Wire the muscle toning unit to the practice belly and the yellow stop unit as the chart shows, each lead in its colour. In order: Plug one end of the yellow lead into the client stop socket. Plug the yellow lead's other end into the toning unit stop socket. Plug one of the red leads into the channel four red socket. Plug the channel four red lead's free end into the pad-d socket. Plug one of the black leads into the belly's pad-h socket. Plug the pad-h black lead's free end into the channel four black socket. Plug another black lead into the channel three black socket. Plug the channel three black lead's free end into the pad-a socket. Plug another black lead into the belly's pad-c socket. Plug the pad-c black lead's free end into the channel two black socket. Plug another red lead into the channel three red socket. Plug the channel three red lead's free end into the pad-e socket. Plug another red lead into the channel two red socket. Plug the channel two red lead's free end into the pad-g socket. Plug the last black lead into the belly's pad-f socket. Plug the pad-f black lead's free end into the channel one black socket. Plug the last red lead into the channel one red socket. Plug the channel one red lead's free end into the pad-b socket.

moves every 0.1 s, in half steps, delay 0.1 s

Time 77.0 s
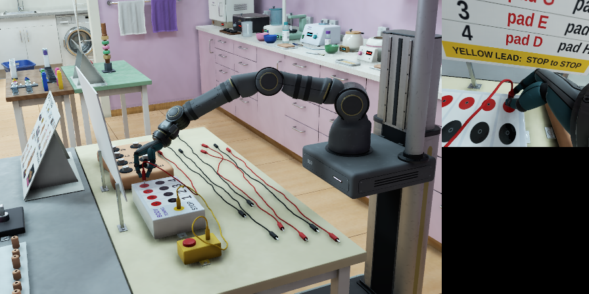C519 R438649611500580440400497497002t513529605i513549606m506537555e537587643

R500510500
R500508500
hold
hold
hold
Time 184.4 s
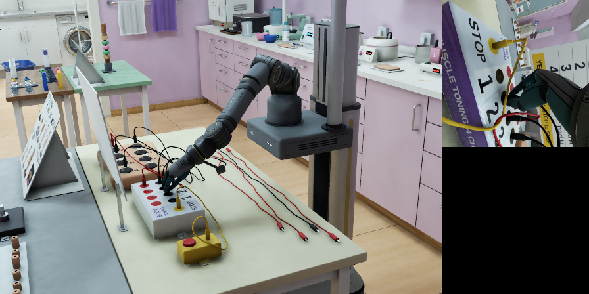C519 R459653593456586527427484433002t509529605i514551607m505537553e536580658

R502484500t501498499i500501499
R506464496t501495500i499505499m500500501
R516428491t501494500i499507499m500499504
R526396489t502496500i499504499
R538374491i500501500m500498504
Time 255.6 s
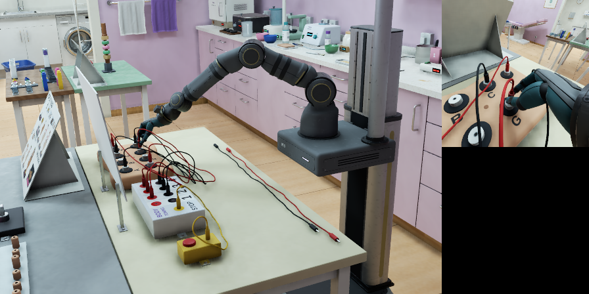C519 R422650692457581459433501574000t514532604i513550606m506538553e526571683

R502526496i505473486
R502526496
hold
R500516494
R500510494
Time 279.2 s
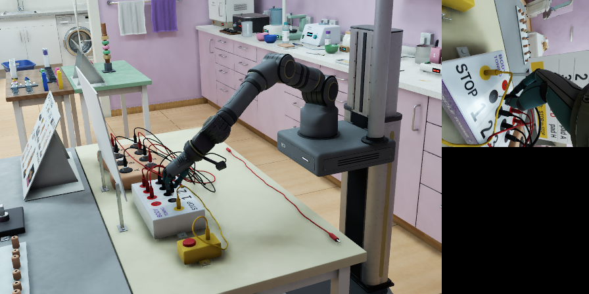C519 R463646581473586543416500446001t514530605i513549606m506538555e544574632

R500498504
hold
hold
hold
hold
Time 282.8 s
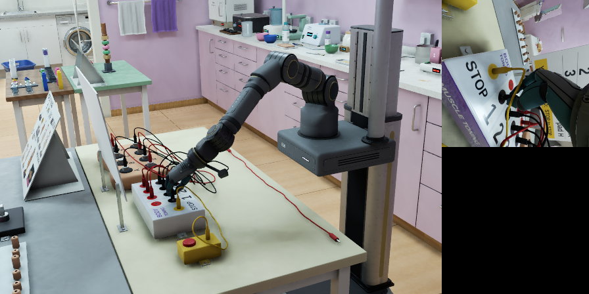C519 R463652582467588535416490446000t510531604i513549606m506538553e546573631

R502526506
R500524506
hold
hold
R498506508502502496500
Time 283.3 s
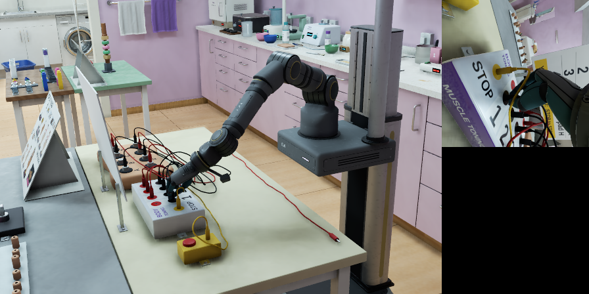C519 R463654582464587533417486447000t507533604i513549606m506538553e547573630

R496500506504502492500
R496498506
R496500506504500494500
hold
hold
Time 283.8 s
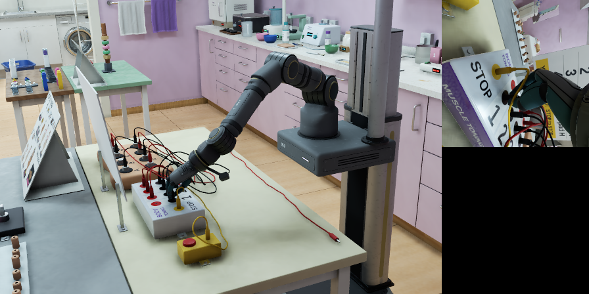C519 R463653582467588535416490446000t508532604i513549606m506538553e546573631

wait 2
R498500504t507524489i505473487
R500498504t506512495i503486494m500500503
R500498502t504497500i500500499m500498505
R500496502t504492500i499506499m500499505
R502486498500500502500t503491500i498506499m500500505
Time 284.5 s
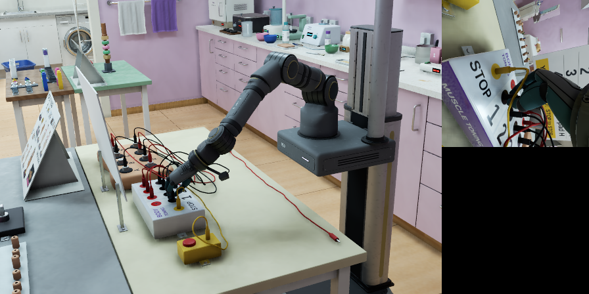C519 R463653582467588535416490447002t512529604i514552606m506536558e546573631

R504468496m500500502
R512436490t500497500i499502500m500500502
R518406487500500500500m500500502
R534384489i500499500
R552380498t500501500
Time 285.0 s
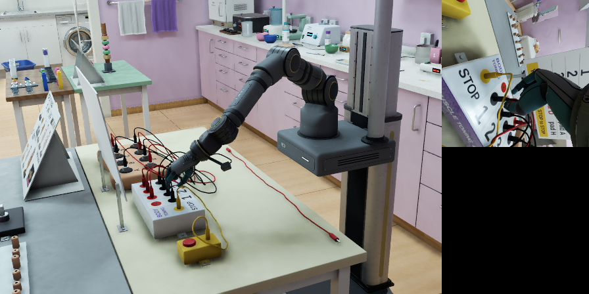C519 R466640580467588535416489447011t513523604i513556605m506536561e549566634

R576402515
R591432527
R583464531
R563484526
R535496517
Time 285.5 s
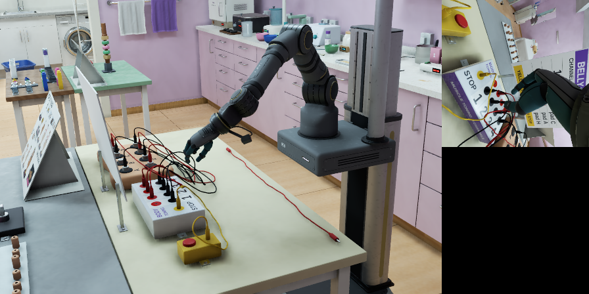C519 R481626584466587535416489446010t513524604i513555605m506536562e559552641

R516500509
hold
hold
hold
B504499500
B516495500
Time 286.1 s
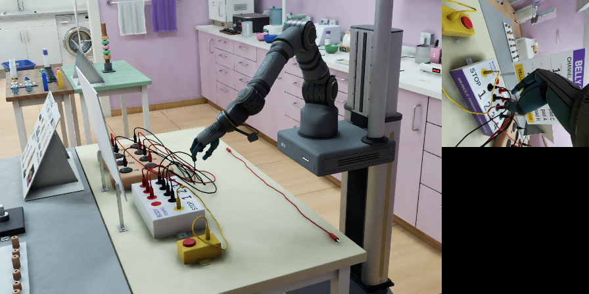C519 R484626585467587535416489447010t513524604i513555605m506536562e560551642

B530490500
B539488500
B536489500
B523493501
hold
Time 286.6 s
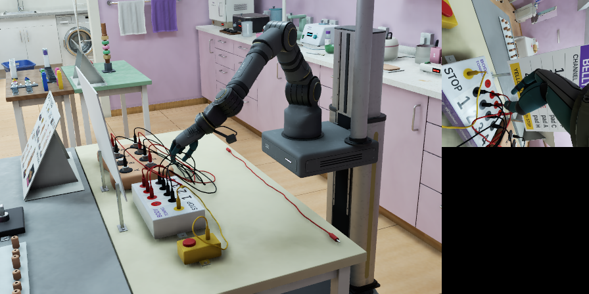C519 R467627583467588535416490446010t513524604i513555605m506536562e545551641

hold
hold
hold
hold
hold
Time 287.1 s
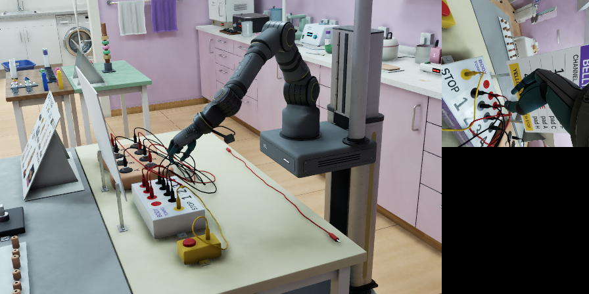C519 R468626583467588535416490446010t513524604i513555605m506536562e544551641

R502500500
R512502498494498496500
R530504493486498488500
R559508484467494473500
R589514473450492456500
R619520464434490444500
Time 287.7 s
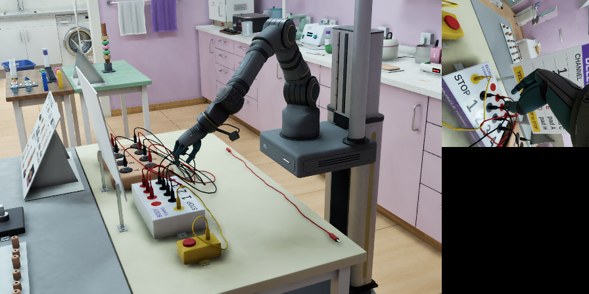C519 R476628581477595521417492445010t513524604i513555605m506536562e546548645

R640526455426490437500
R654530451422492437500
R660536448424496441500
R660540450430498445500
R660544452438500452500
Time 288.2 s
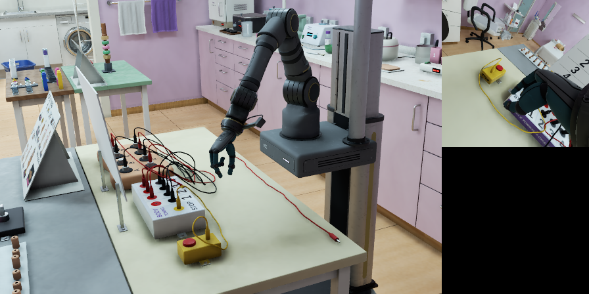C519 R508635569518594471417498444009t513524604i513555605m506536562e550543653

R656548458443504458500
R651550461447510462500
R645552465451514466500
R643556467453518470500
R641564471457522474500
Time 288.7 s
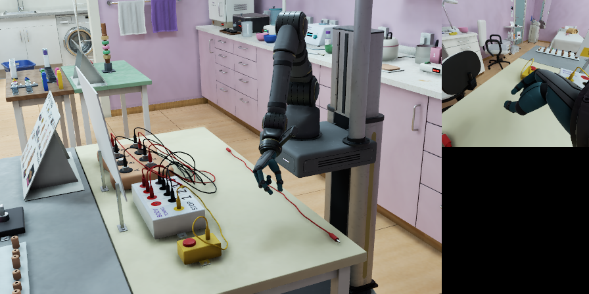C519 R540644560537569438414501449009t513524604i513555605m506536562e556546642

R641574475459524479500
R633586479467524485500
R621592482474522491500
R587582485
R552564488
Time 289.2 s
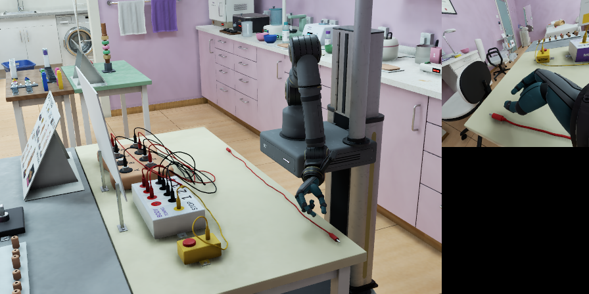C519 R566661554533549419407500463009t513524604i513555605m506536562e564564621

R522538493
R506518496
hold
hold
hold
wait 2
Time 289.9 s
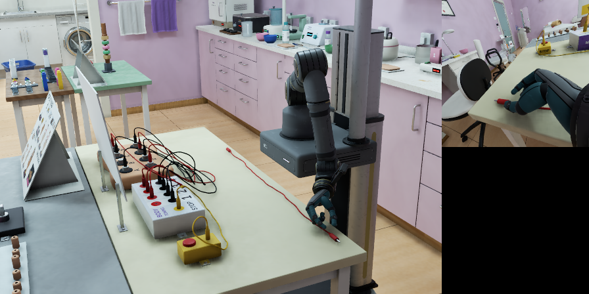C519 R569665553532549419407500463009t513524604i513555605m506536562e566569618

hold
hold
R498498500
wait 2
R500498496498500500500e508502498
R502500490496500500500
R505504478492500498500
R507510470490500496500
R507520470488500496500
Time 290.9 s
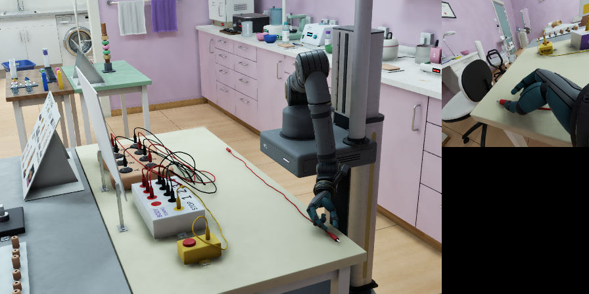C519 R570666550532546417407500463009t513524604i513555605m506536562e567572617

R507528476488500496500
R504528486
R500522492
R500512498498500498500
hold
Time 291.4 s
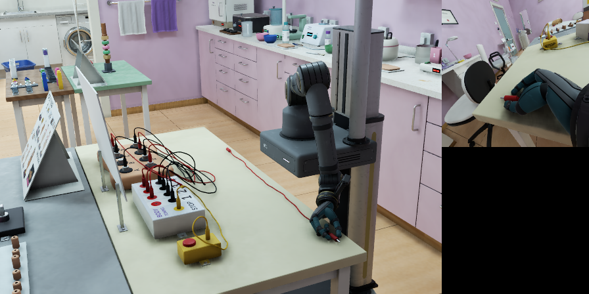C519 R571671546533541415407500463009t513524604i513555605m506536562e567579613

Rm499500501
Rt500502500i501498500
Rt500506499i501493499m500500499
Rt500511497i501489497m500500497
Rt499498501i499502501m500500501
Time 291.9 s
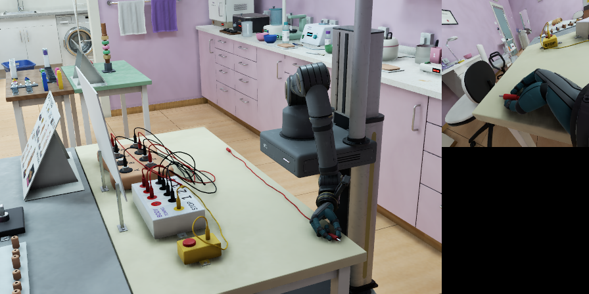C519 R571671546534540415407500463002t514528603i514550604m505536561e567579613

Rt499495501i499506501
R498500502t499494501i499507501
R498502502t498495501i499505501
Ri499504501m500501501
R498504500
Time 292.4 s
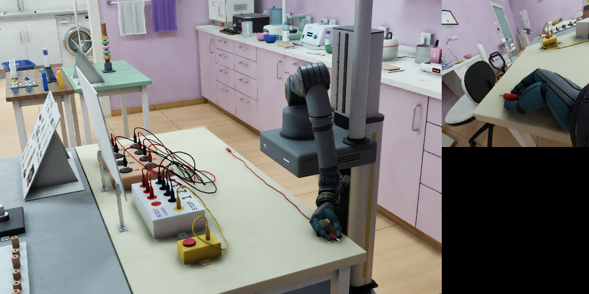C519 R571671547534540415407500463010t513523605i513555605m505536563e567579613

hold
hold
Ri499504500
hold
hold
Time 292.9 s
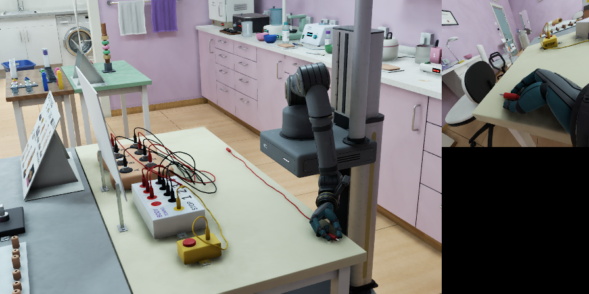C519 R571671546534540415407500463011t514523605i513555605m505537563e567579613

Rt497499500
Rt499506500i500498501
Ri500497501m500500499
Rt499507499i500496500
Rt499507500i500494500
Ri500493500
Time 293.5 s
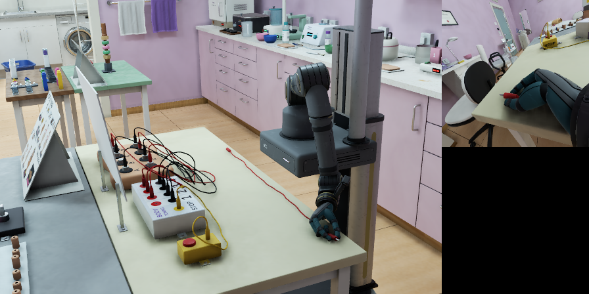C519 R571671546533540415407500464003t514529605i514552606m505537562e567579613

Rt499505500i500493500
Rt499507498i501491498
Rt500513496i502486495m500500498
Rt500518494i503481493m500500497
hold
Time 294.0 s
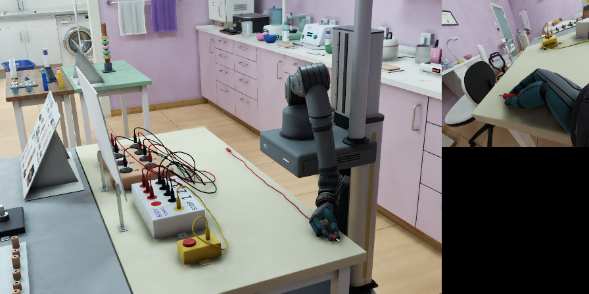C519 R571671546533540415407500464000t515530606i515549607m505537560e567579613

Rm500500497
hold
R498492502
R496474504m500500497
R488450512504498500500
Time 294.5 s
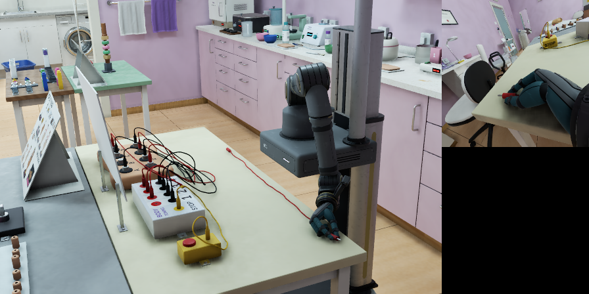C519 R571670547534540415407500463000t513531605i518549607m505537557e567578614

R477422525512494502500t501513496i497487495
R465412537524488503500t503509498i497490497m500500498
R458412543534482505500
R454422544540478505500t504511497i501488496
R454432544544474508500t503513496i501487496
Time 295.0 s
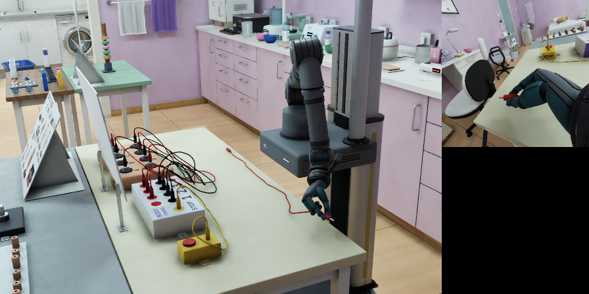C519 R565655553539554426410505456001t510530606i514549607m505537554e562557627

R454440544544474508500t503514495i501486495
R454446544546474510500t503516495i502485495m500500499
R450448544546476510500i503483494
R448448546546476512500t504517494
R442448548546478514500
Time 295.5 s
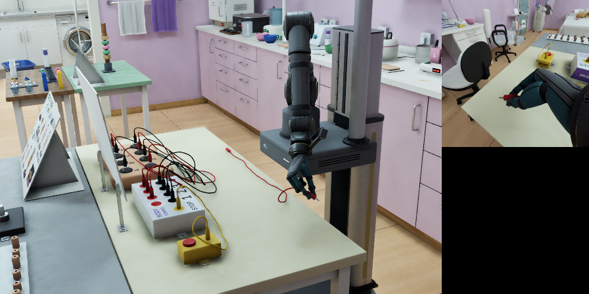C519 R556644563546576454419515444000t510530605i513548607m505537553e560543647

R436450552545480518500
R426450555549484520500
R418450557551488520500
R404448561553496522500
R390448564555502524500
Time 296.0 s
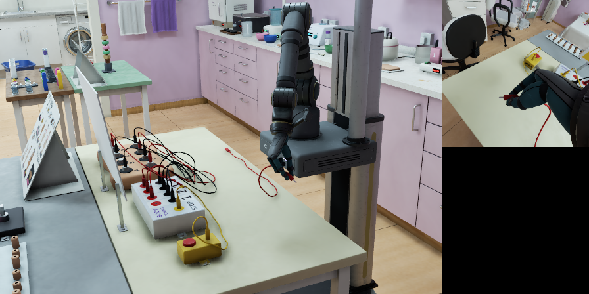C519 R541635575538592487422524442000t510530605i513549607m505537553e561539658

R372450563557510526500
R358454559555518528500
R344462550551522530500
R337468538547522532500
R331478524543516534500
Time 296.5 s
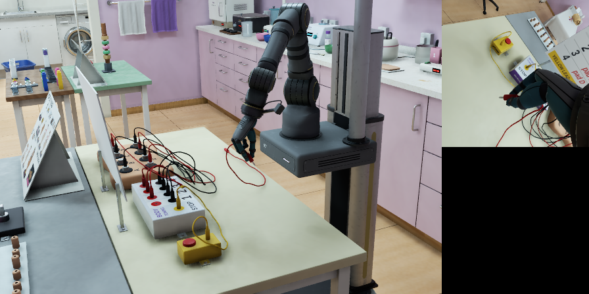C519 R511625587520596520412526461000t510530605i513549607m505537553e557540655

R330484508541508535500
R328494494537498535500
R329500480531492537500
R333508468525488537500t502517494i503483493
R339514456517488537500
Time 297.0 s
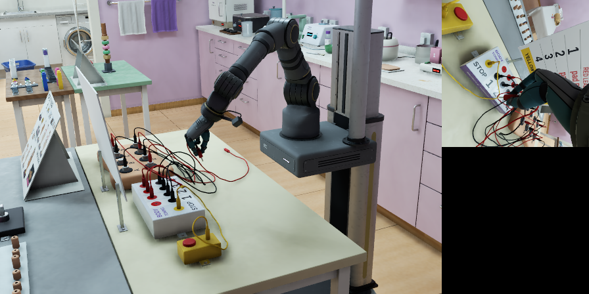C519 R476623587497590543407513467000t510530605i513548607m505537553e545552639

R358522451511490530500
R380528452505494522500
R411538459502496514500
R445550470
R471570483498496504500
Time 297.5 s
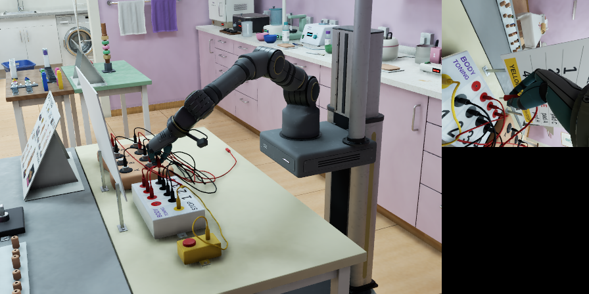C519 R452628579482586548407501464000t509530605i513548606m505537553e534572628

R488590492
R496592496t504513496i502487496
R500578498t504510497i501490497
R500552498i502490497m500500501
hold
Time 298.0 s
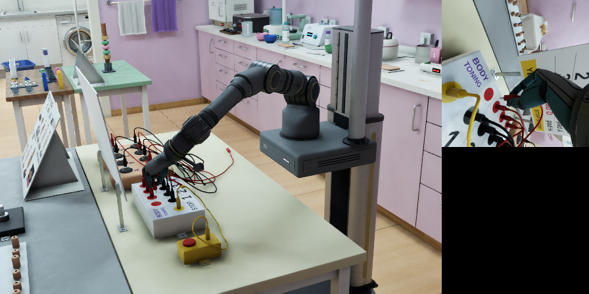C519 R451644577481586547407500462001t510530605i513549607m505537553e532579625

Rm500500502
hold
R500500502
hold
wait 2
R504502502490500514500e514476502
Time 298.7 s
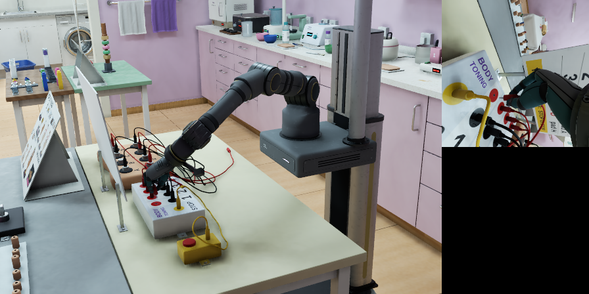C519 R451646577481586547407500462001t510530605i514549607m505537555e532580624

R508504502481500525500
R508510502479500525500
R506512502
R500516502
R498514504
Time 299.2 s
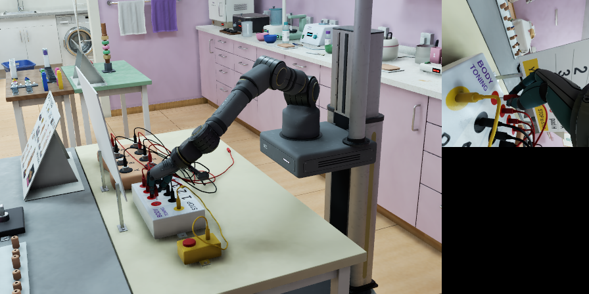C519 R452648577470588538408485463001t510530605i514549607m505537555e536575624

R496512504
R494510504
R496510504
R498508502
R500506502
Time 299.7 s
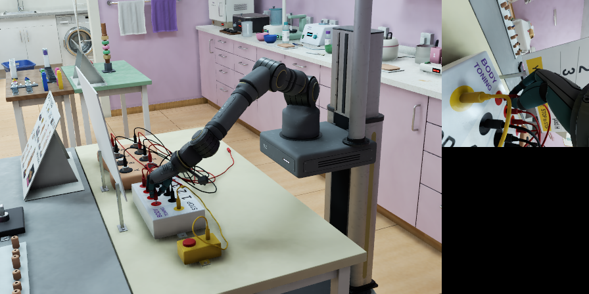C519 R451650577470588538408485463001t510530605i514549607m505537555e536577623

hold
hold
Rt503511497i501488496
Rt503513497i501487496m500500499
Rt504514496i502486495
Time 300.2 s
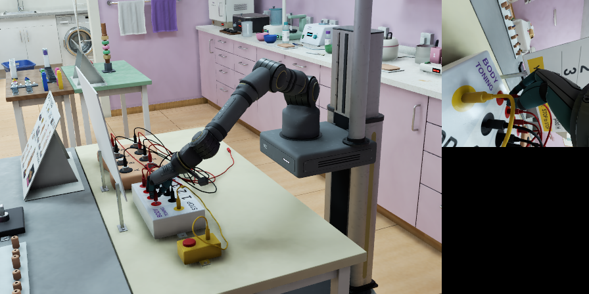C519 R451651577470588538408485463000t510530605i513549607m505537555e536577623

Rt504515495i503485494m500500498
Rt504516495i503483494
Rt504517494
hold
Ri502483493
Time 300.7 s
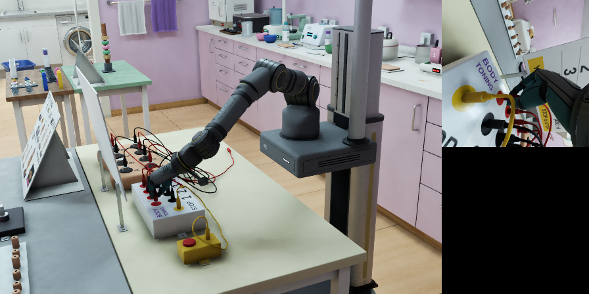C519 R451651577470588538408485463000t510531605i514549607m505537553e536577623

hold
R500502502t506523491i505476489
R502506502500500502500t506529487i506470485
R502510502t507531485i507469483
R502512502498500504500
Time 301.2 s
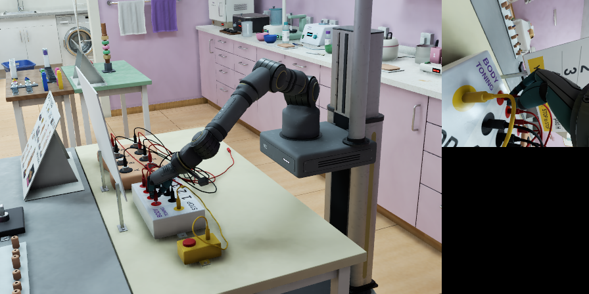C519 R451651577470587538408484463000t509531605i513548606m505537553e536577623

R502512502498500504500
R502510502498500504500
R502508502
R500508504500500502500
R500510504498500504500
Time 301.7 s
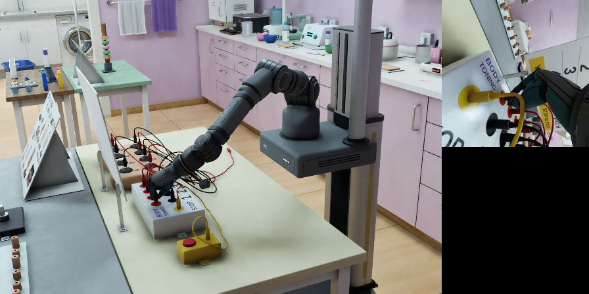C519 R451652577467587537409481463000t508532605i513548606m505537553e538578622

R502514504498500508500
R504518504496500510500
R504522504496500510500
R502524504496500508500
R502524506t511529486
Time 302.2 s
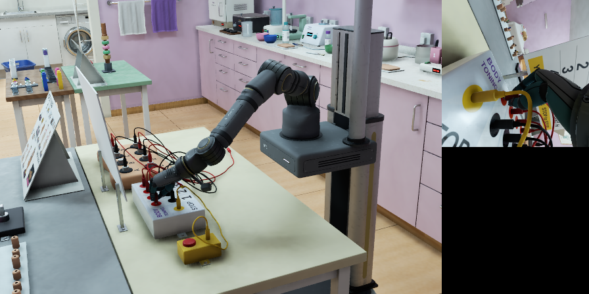C519 R452653577462586535410475464000t506533604i513549606m505537553e541578620

R502522504
hold
R500510504502500496500t513527487
R498502502502500492500t510528486
R498498502502500492500
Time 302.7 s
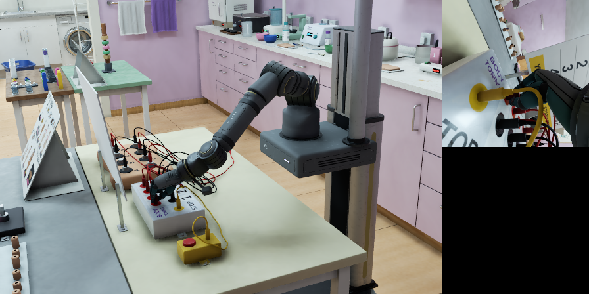C519 R452654577461585534411473464000t506535604i513549607m505538553e541579620

R500498502502500494500
hold
hold
R502500502500500498500
hold
hold
